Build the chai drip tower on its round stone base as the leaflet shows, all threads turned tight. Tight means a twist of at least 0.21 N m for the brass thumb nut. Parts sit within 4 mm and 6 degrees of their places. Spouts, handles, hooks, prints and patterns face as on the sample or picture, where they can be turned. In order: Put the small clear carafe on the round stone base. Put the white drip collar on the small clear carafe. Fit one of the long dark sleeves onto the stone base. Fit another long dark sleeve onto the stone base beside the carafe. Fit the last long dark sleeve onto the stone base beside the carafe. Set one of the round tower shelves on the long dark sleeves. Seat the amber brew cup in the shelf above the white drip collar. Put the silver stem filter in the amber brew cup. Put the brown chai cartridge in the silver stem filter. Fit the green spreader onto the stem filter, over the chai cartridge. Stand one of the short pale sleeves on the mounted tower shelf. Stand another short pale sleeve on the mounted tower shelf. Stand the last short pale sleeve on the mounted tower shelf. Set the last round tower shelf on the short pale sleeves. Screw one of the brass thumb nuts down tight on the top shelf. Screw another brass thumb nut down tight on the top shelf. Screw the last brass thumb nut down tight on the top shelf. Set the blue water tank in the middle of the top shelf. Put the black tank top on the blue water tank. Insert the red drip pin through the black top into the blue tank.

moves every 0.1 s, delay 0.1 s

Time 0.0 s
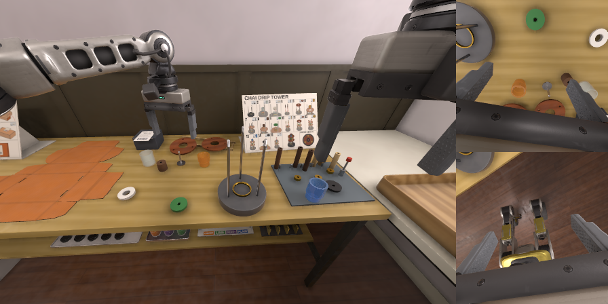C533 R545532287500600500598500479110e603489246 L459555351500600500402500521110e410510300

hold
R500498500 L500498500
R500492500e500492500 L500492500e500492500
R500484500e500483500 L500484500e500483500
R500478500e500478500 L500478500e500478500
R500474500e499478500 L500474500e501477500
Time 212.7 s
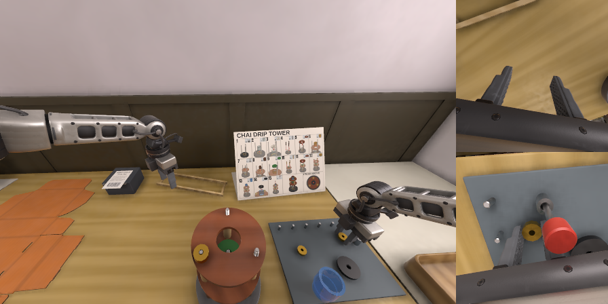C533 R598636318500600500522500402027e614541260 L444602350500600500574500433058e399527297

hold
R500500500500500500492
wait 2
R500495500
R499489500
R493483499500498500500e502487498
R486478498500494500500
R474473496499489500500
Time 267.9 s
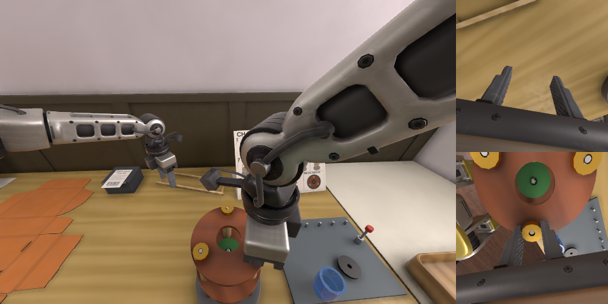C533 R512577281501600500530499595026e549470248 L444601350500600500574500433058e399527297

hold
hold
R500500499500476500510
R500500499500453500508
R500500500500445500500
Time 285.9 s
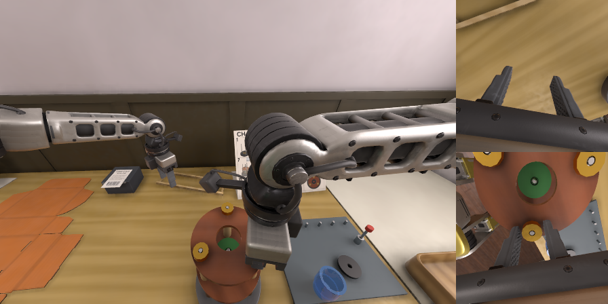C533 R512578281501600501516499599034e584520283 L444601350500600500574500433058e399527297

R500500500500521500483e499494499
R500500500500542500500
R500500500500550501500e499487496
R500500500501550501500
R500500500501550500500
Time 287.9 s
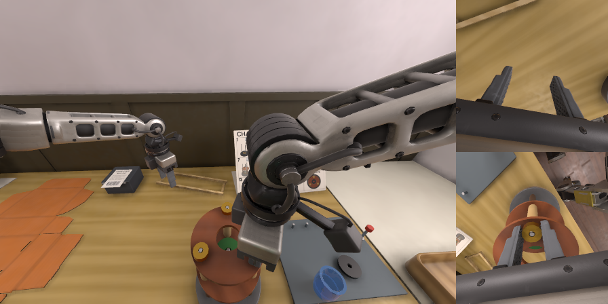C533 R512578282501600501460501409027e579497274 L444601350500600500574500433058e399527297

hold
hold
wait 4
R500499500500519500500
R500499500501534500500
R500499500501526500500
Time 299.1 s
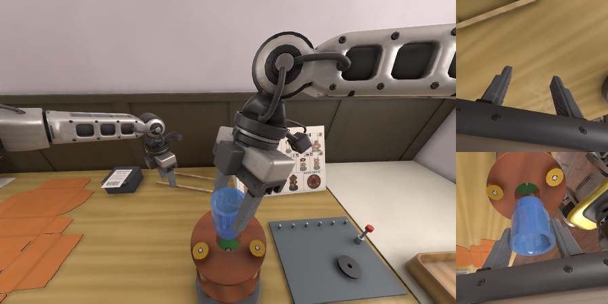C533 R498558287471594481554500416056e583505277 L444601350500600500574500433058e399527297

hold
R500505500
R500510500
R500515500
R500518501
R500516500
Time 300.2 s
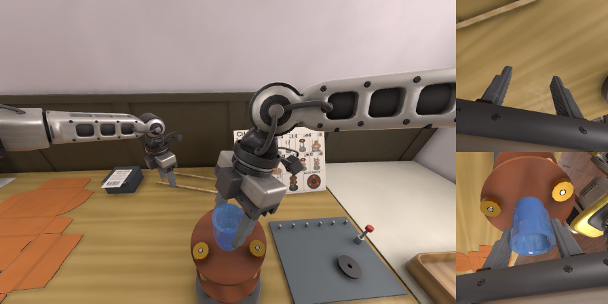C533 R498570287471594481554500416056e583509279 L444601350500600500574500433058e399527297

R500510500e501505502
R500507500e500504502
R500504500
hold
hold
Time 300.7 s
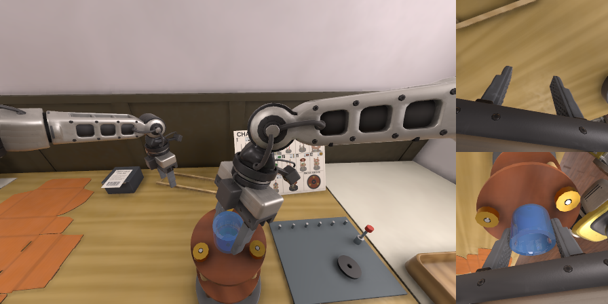C533 R498575287471594481554500416056e583511280 L444601350500600500574500433058e399527297

R500501500501500500510
R500501500501500500508
R500500500
hold
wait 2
R500494500
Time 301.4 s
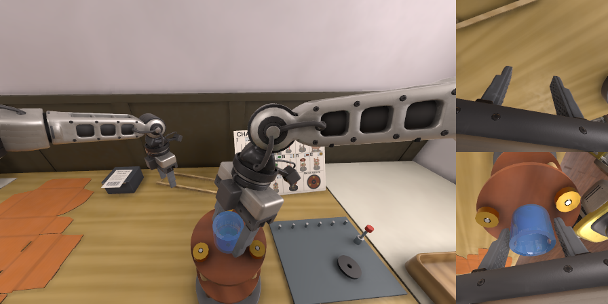C533 R498575287471594482554501416064e583511280 L444601350500600500574500433058e399527297

R500487500499500500500
R500477501
R500469501
R500468500
R501473500
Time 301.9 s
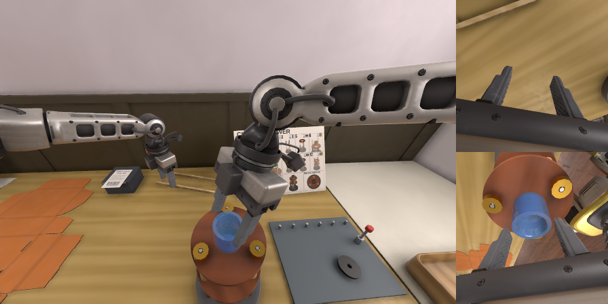C533 R498566288471594481553500416064e584508278 L444601350500600500574500433058e399527297

R506485500
R513497501
R523509502e518505492
R532518503500500500503e526510489
R539525503e531516487
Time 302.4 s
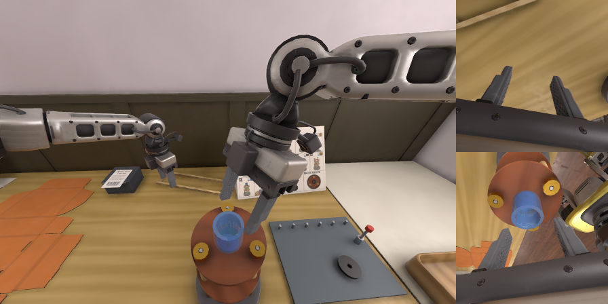C533 R504560288471594481554500416064e589506275 L444601350500600500574500433058e399527297

R543529504e532519485
R543531504
R543532503
R543532503
R542532504500499499503
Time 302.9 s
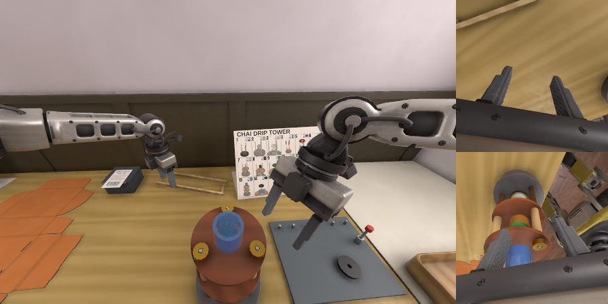C533 R527576290470594481554500416067e606517266 L444601350500600500574500433058e399527297

R542532504
R542532504e519516478
R543532504e516515479
R542531504500500499504e514514480
R541531503e512513481
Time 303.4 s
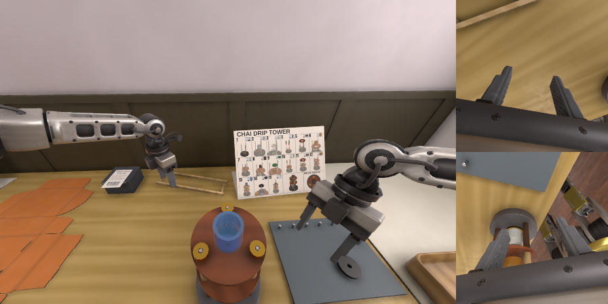C533 R551593292471594481554500416070e618528254 L444601350500600500574500433058e399527297

R540531504e510513483
R538530504e507512487
R536529503e505510490
R534527503
R532526503
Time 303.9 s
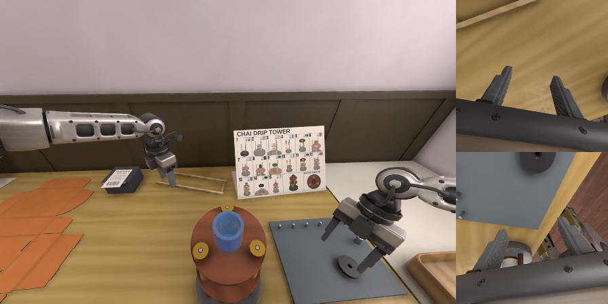C533 R572610294471594481554500416074e623535246 L444601350500600500574500433058e399527297

R529525503
R524523502
R516518502
R509513501
R504506501
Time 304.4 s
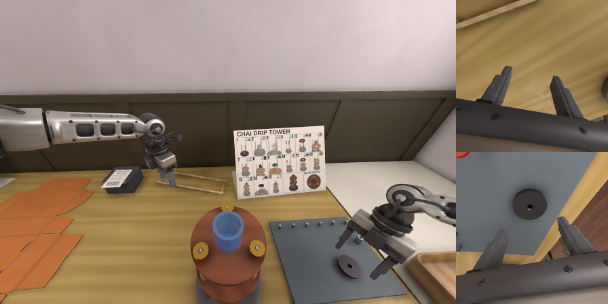C533 R587623295471594481554499416074e623540244 L444601350500600500574500433058e399527297

R501502500
hold
hold
R500504500
R500509500
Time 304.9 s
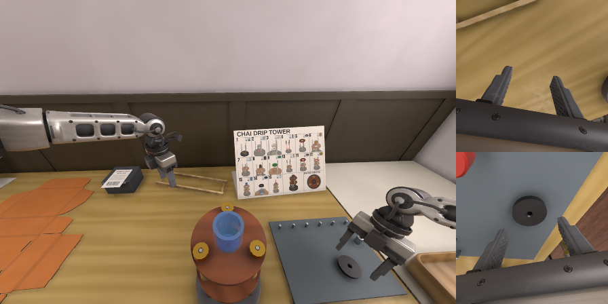C533 R588625296472594481554500416074e623541245 L444601350500600500574500433058e399527297

R499515500
R499518500
R499515500
R500510500
hold
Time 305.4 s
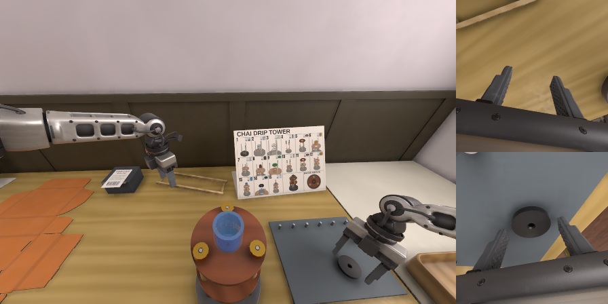C533 R587632296472594481554499416074e622544247 L444601350500600500574500433058e399527297

R500501500
R500500500501500500476
hold
hold
hold
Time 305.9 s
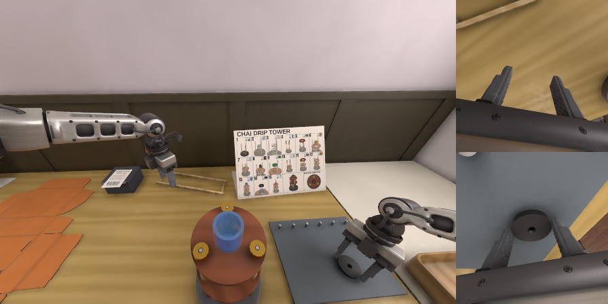C533 R587633296472594482554500416056e622544247 L444601350500600500574500433058e399527297

hold
R500500500500501500493
hold
hold
R500494500
R500486500
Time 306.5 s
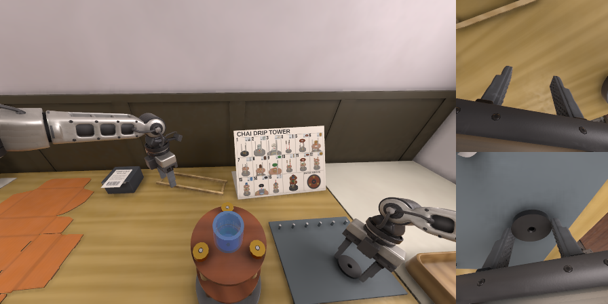C533 R587633295471594482554500416056e622544247 L444601350500600500574500433058e399527297

R498474500
R494463500e504484493
R488455499e504481494
R481452498e502480494
R473453498
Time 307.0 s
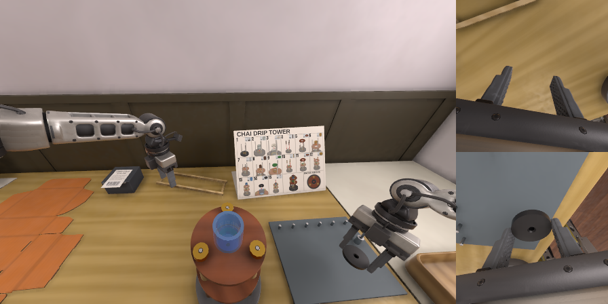C533 R583615295472594482554500416056e624538243 L444601350500600500574500433058e399527297

R468455498
R463459497
R460462496
R458465496
R456468497e488483520
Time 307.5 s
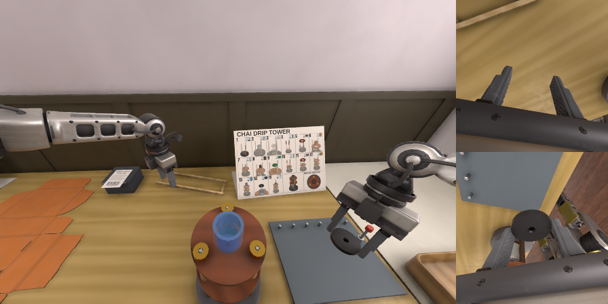C533 R564591293472594482554500416056e623529245 L444601350500600500574500433058e399527297

R455470496e485481522
R454470496e483481523
R454470496e480481524
R453471496500499501500e478481524
R454472496e474481524
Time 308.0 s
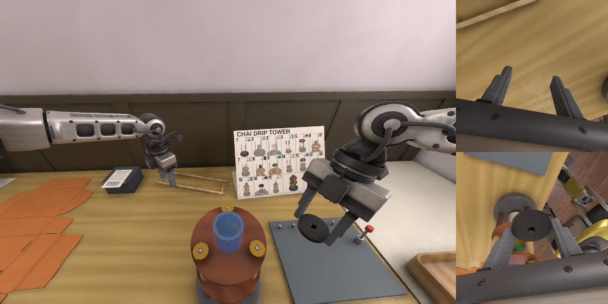C533 R539575291472594482554500416056e614519257 L444601350500600500574500433058e399527297

R455472497e472480522
R456474497e471481520
R457477496e469482519
R459480496e470485517
R461484497e470487515
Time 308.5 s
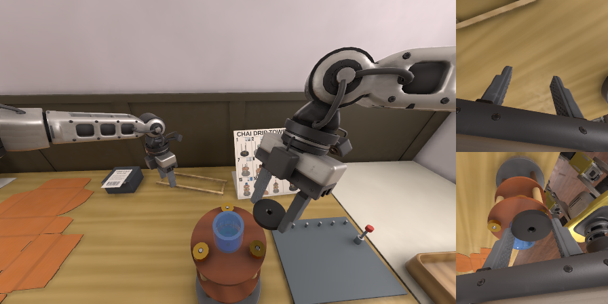C533 R514560289472594482554500416056e598508269 L444601350500600500574500433058e399527297

R465492497e472490513
R471500497e476495511
R482507499e485500508
R492510500
R498507500
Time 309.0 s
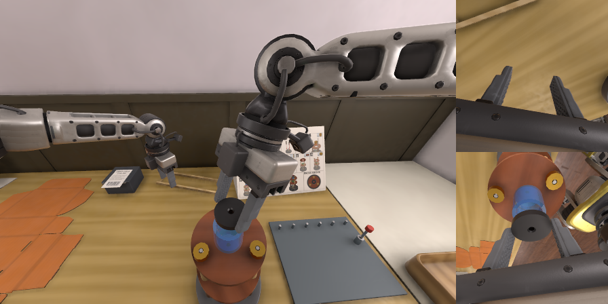C533 R499559288472594482554500416056e584504276 L444601350500600500574500433058e399527297

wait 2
R500500500
R500501500
R500503500
R499506500
R499507500
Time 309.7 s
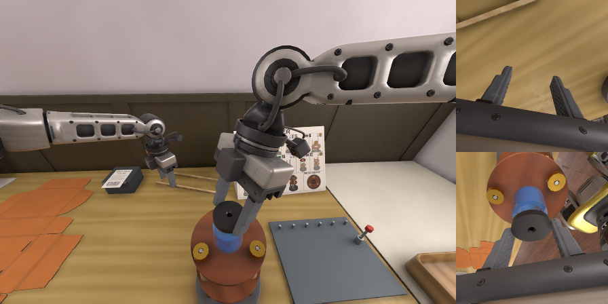C533 R499561288471594482554500416056e584505277 L444601350500600500574500433058e399527297

R499507500
R500507500
R500507500
R500506500
R500505500
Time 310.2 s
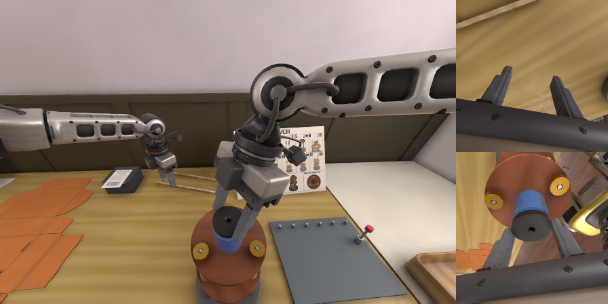C533 R499565288471594482554500416056e583507278 L444601350500600500574500433058e399527297

R500503500
hold
hold
R500501500500500500510
R500501500500500500508
hold
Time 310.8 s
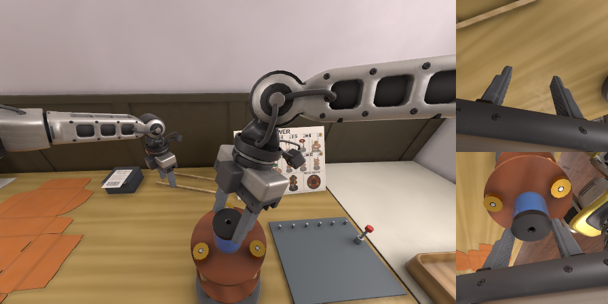C533 R499567288471594481554500416064e583507278 L444601350500600500574500433058e399527297

hold
hold
hold
R500494500
R501488500
R503487501
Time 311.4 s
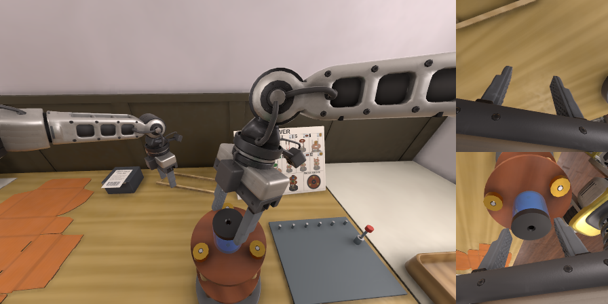C533 R499565288471594482554500416064e583507278 L444601350500600500574500433058e399527297

R508489502500500499500
R519494505501500498500
R532500508502500498500
R543505510502500497500e528503484
R550509511502500496495e529504481
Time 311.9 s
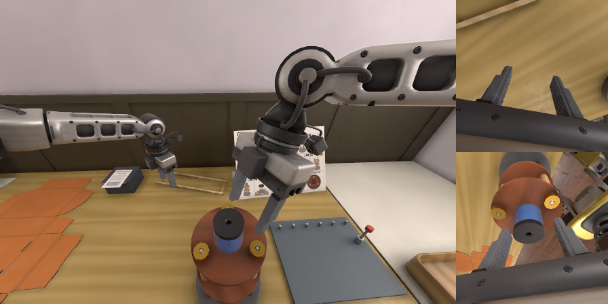C533 R509562290474595484554500416064e590506274 L444601350500600500574500433058e399527297

R552511512502500495500
R553512512503500495494
R553512512503500496500
R552513512502500496496
R552514513502500495500e520509480
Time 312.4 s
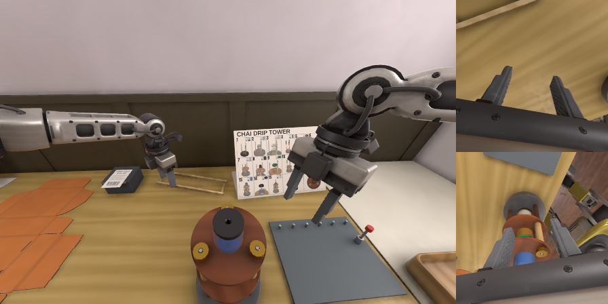C533 R538568297481597488554500416049e606511263 L444601350500600500574500433058e399527297

R552513513503500495496e519509479
R551513512503500496500e517510480
R551514512502500496495e515510482
R550514512502500495500e512509484
R548515512503500495495
